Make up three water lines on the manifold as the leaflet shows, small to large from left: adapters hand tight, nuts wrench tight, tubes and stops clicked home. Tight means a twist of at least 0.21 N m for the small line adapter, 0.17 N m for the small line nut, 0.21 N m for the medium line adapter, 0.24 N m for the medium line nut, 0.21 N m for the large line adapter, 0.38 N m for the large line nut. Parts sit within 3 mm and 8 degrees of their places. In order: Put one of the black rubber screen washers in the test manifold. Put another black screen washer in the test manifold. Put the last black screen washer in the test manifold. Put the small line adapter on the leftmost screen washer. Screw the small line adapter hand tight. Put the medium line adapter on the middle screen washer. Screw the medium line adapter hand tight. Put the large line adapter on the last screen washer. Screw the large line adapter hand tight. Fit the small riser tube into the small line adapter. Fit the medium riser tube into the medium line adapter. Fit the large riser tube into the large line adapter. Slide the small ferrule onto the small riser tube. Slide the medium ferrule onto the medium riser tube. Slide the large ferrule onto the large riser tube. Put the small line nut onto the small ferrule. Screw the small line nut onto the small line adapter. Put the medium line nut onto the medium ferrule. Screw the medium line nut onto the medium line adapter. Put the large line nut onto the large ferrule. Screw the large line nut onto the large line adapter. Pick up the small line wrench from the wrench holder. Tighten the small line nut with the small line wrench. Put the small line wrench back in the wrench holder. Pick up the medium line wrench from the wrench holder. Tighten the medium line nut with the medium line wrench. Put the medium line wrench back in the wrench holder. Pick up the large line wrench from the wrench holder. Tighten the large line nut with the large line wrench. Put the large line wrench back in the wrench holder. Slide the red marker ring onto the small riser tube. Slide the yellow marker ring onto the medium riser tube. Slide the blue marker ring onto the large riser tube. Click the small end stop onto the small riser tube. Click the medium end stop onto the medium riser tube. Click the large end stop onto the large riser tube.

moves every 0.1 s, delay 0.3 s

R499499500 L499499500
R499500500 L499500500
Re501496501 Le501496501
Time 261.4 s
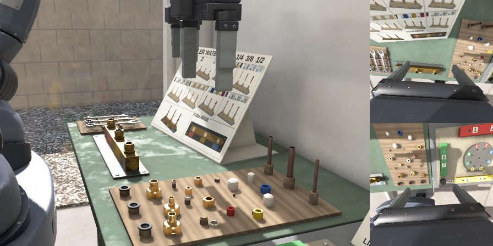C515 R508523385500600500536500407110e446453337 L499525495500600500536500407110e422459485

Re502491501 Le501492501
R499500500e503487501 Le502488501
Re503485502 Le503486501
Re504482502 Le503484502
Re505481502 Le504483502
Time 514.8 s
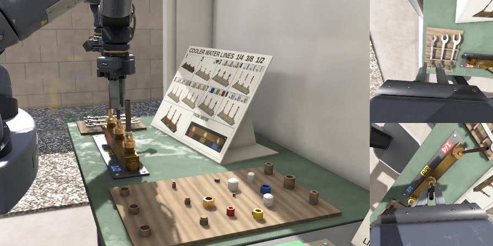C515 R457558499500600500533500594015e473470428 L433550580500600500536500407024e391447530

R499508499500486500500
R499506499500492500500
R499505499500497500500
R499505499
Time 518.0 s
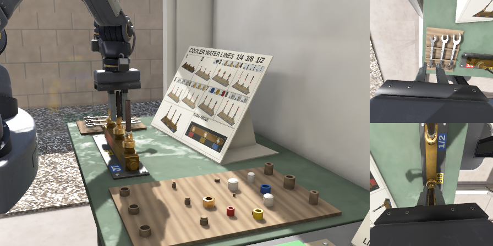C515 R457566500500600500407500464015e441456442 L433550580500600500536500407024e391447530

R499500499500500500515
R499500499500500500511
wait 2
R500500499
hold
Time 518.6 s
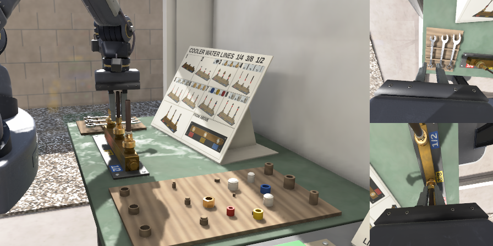C515 R457566500500600500404500474015e440456443 L433550580500600500536500407024e391447530

R500499498501488500500
R500499498501466500500
R500499498500451500500
R500498499500446500500
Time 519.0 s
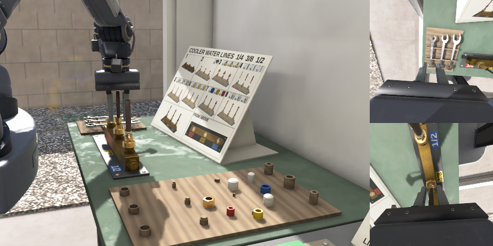C515 R456566500500600500404500473026e440456443 L433550580500600500536500407024e391447530

R499498499500446500500
R499499499500447500500e521507492
R500500499500445500500
R500500499500445500500
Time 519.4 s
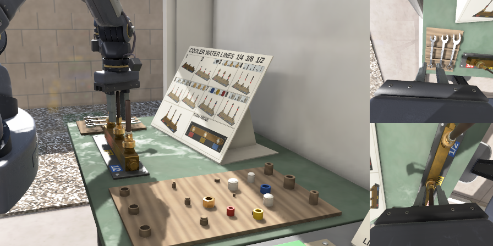C515 R457566499500600500438500422026e446457440 L433550580500600500536500407024e391447530

R499499499500446500500
R499499498500446500500
R500500498500447500500
R499500499500446500500e519512494
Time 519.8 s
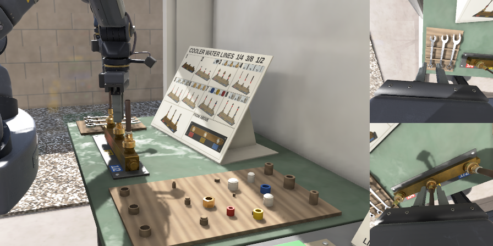C515 R457566500500600500513500401026e454460437 L433550580500600500536500407024e391447530

R499499499500445500500
R500499499500446500500
R499500499500446500500
R499500499500447500500
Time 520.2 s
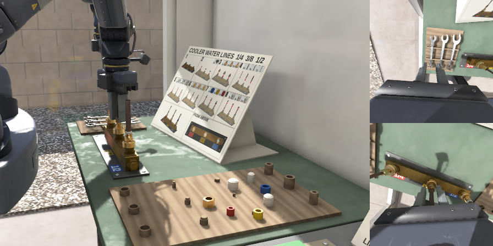C515 R456566499500600500580500441026e462463435 L433550580500600500536500407024e391447530

R500499498500446500500
R500499499500446500500
R499500499500445500500e515515496
R499500499500445500500
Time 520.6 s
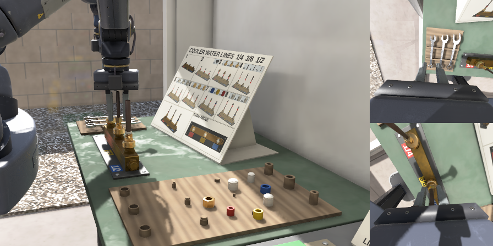C515 R456566499500600500599500517026e468468433 L433550580500600500536500407024e391447530

R500499498500447500500
R500499499500446500500
R499499499500446500500
R499500499500445500500e510515497
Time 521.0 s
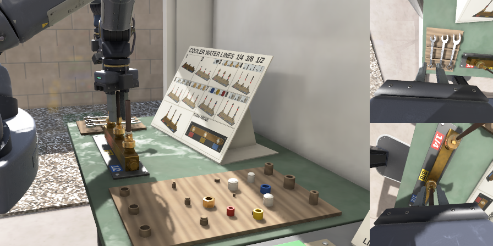C515 R457566499500600500556500583026e474473431 L433549580500600500536500407024e391447530

R499500499501446500500
R500499499500446500500
R500499499500459500500
R499499499500479500500
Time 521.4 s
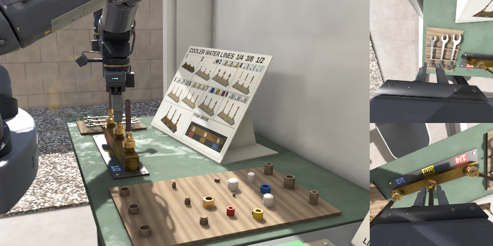C515 R456566499500600500479500598026e477478430 L432550580500600499536500407024e391447530

hold
hold
R500500499
hold
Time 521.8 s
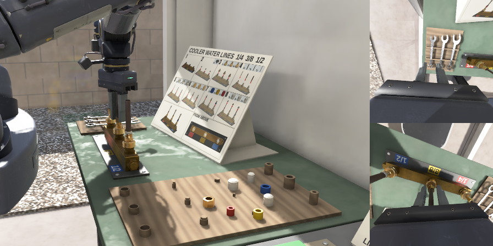C515 R457566499500600500429500570026e480482429 L433550580500600500536500407024e391447530

hold
R500500498
hold
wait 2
R499499499500500500484
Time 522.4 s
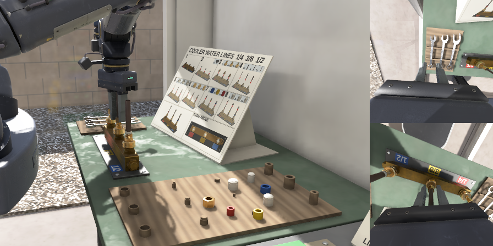C515 R457566499500600500428500570026e480482429 L433550580500600500536500407024e391447530

hold
hold
hold
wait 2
R500499499501512500494
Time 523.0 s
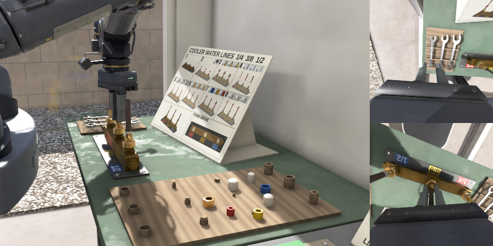C515 R457566499500600500429500570016e480482429 L433550580500600500536500407024e391447530

R499499499501533500500e498495500
R499499499500548500500
R499499499500554500500
R499499499500555500500
R499499498500555500500e492490503
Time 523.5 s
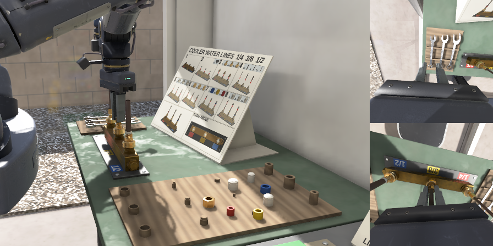C515 R457566499500600500446500584015e479481429 L433549580500600500536500407024e391447530

R499499498500554500500
R499499498500554500500
R499499498500554500500
R499499498500555500500
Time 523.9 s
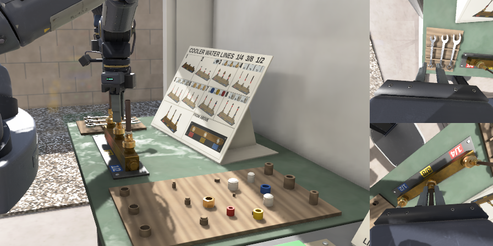C515 R457566499500600500523500597015e476475430 L433550580500600500536500407024e391447530

R499499498500555500500e489491505
R499499498500554500500
R499499498500555500500
R499499498500555500500
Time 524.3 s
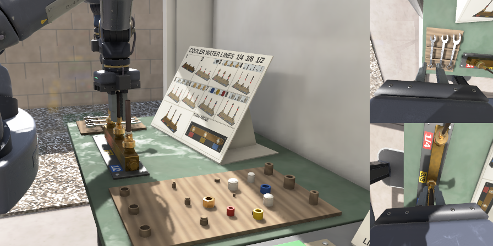C515 R457566499500600500586500551015e470470432 L433550580500600500536500407024e391447530

R499499498500555500500
R499499498500553500500e487492506
R499499498500553500500
R499499498500554501500
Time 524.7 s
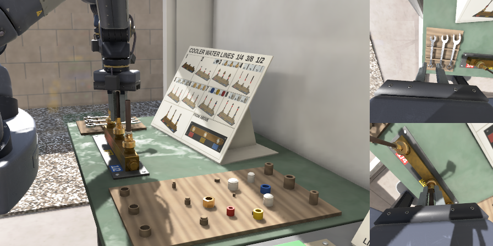C515 R457566499500600500596500473015e465465434 L433550580500600500536500407024e391447530

R499499498500554501500
R499499498500555500500
R499499498500555500500
R499499498500555500500e484495507
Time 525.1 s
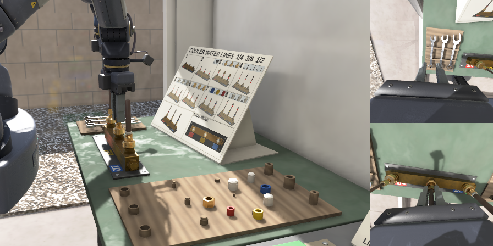C515 R457566499500600500548500412015e458461436 L433550580500600500536500407024e391447530

R499499498499555500500
R499499498500555500500
R499499498500554500500
R499499498500553500500
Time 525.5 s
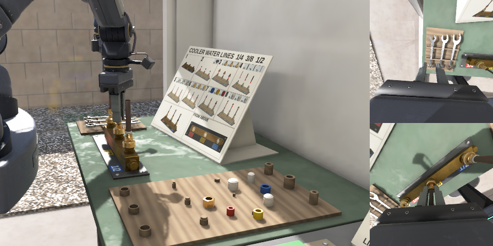C515 R457566499500600500470500405015e451458438 L433550580500600500536500407024e391447530

R499499499500541500514
R499499499500521500511
R499499499500505500500
hold
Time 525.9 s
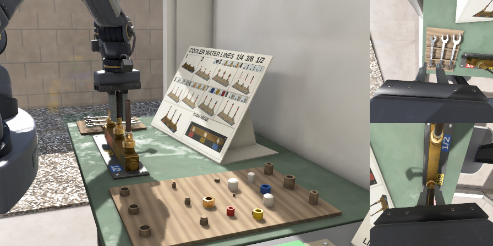C515 R457566499500600501410500456015e442456442 L433550580500600500536500407024e391447530

hold
hold
R500500498500488500500
R500500498500467500500
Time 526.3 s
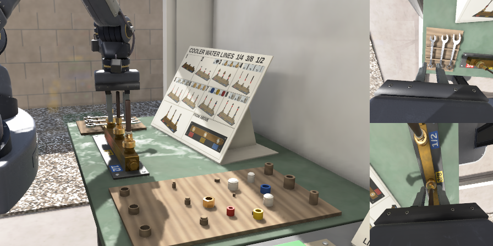C515 R456566499500600500404500474026e440456442 L433550580500600500536500407024e391447530

R500499499500451500500e521504493
R499499499500446500500
R499499499500446500500
R499499499500446500500
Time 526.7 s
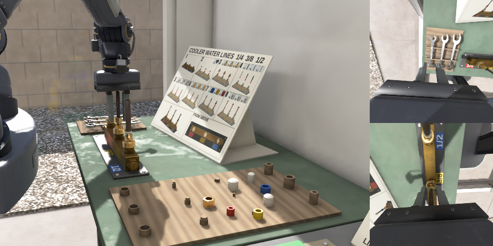C515 R457567499500600500412500453026e442456442 L433550580500600500536500407024e391447530

R500499499500446500500
R500499499500447500500e521509493
R499500499500446500500
R499500498500446500500
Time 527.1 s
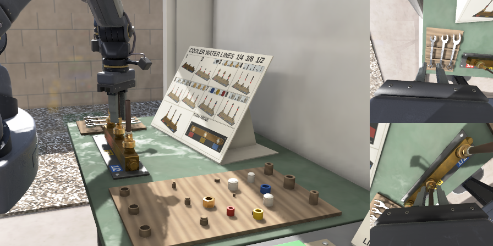C515 R456566499500600500473500404026e451458439 L433550580500600500536500407024e391447530

R499500499500445500500
R500499499500445500500
R500499499500447500500
R499499498500446500500
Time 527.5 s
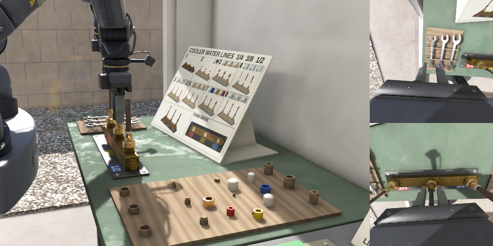C515 R456566499500600500550500413026e459461436 L433550580500600500536500407024e391447530

R499500499500446500500e517514495
R499500499500445500500
R500499499500446500500
R499499499500446500500
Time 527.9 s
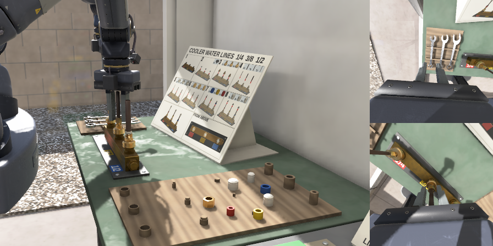C515 R457566499500600500597500476026e465465434 L433550580500600500536500407024e391447530

R500500499500446500500
R500499499500446500500
R500499498500447500500e512514496
R499499499500445500500
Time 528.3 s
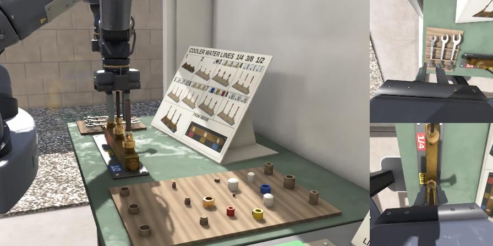C515 R456566499500600500584500554026e471471432 L433550580500600500536500407024e391447530

R499500499501445500500
R499500499501446500500
R499499498500446500500e509514498
R500499499500447500500
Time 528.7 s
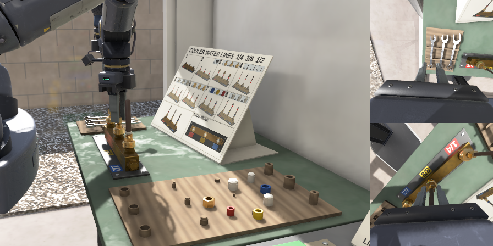C515 R457566499500600499519500598026e476476430 L433550580500600500536500407024e391447530

R500500499500459500500
R500500499500479500500
hold
R499499499
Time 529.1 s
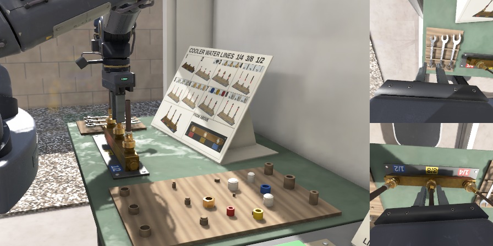C515 R457566499500600500443500582026e480481429 L433550580500600500536500407024e391447530

hold
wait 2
R498499499
hold
hold
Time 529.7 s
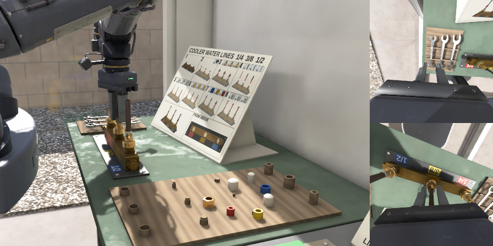C515 R457566499500600500429500570026e480482429 L433550580500600500536500407024e391447530

R500499498
hold
R500499499501500500484
hold
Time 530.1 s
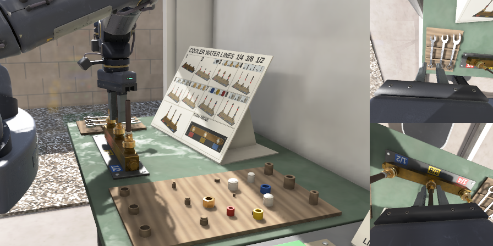C515 R456566499500600500429500570026e480482429 L433550580500600500536500407024e391447530

R499499499
hold
hold
hold
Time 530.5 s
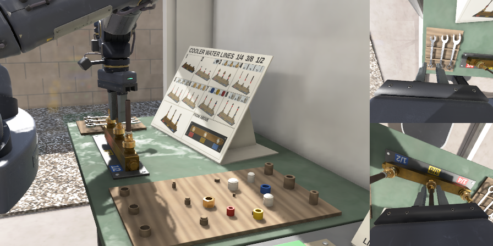C515 R456566499500600500429500570018e480482429 L433550580500600500536500407024e391447530

R499499499500503500494
R499499499500522500500
R499499499500543500500e495493502
R500499499500552500500
R500499499500554500500
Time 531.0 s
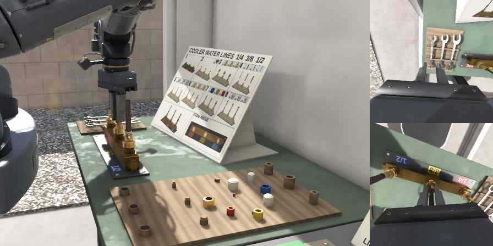C515 R456566499500600500433500574015e480482429 L433550580500600500536500407024e391447530

R500499498500555500500
R500499498500553500500e492490503
R500499498499554500500
R500499498499555500500
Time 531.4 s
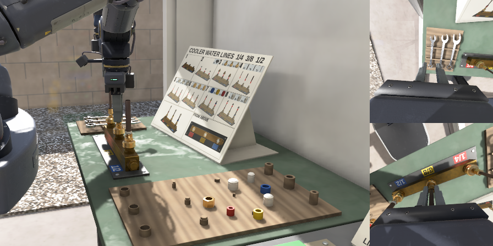C515 R456566499500600500503500600015e477477430 L432550580500600500536500407024e391447530

R499499498500554500500
R499499497500554500500e490490504
R499499497499554500500
R499499497499555500500
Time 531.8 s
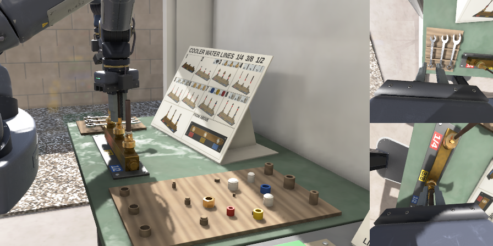C515 R456566500500600500574500567015e473472431 L433550580500600500536500407024e391447530

R499499497499555500500
R499499497500554500500
R498499497500554500500e488492505
R498499497499555500500
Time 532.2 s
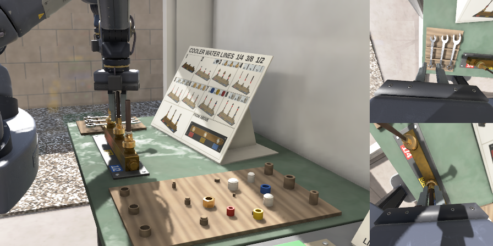C515 R457566500500600500600500493015e468467433 L433550580500600500536500407024e391447530

R498499497499553501500
R498500497500553501500
R498500498500554500500
R498500498500555500500
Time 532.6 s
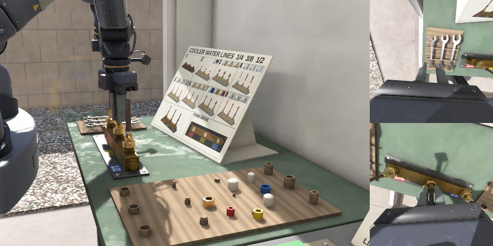C515 R457566500500600500564500423015e462463435 L433550580500600500536500407024e391447530

R498500498500554500500
R498500498500554500500
R498500498500554500500e483496507
R498500498500554500500
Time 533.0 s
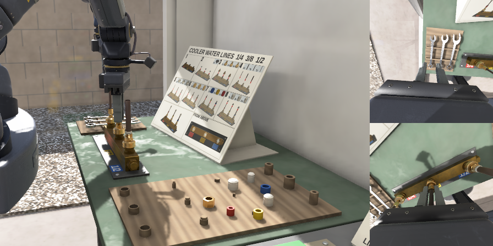C515 R457566499500600500490500401015e454459437 L433550580500600500536500407024e391447530

R498500499500555500500
R498500499500550500514
R498500499500532500511
R498500499500512500500
